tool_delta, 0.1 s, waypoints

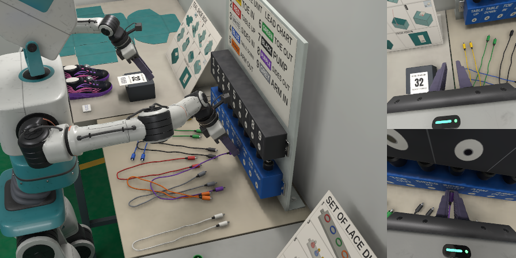R 116 1125 1432, 49 86 13, 26 0 -97, 13. L -194 1025 1792, 49 86 13, 27 0 -96, 27. Base. Camera 2047, -1 58 81, 100 2 0

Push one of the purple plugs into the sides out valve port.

R515501509500504500487 L501501501500500500500 B500500500
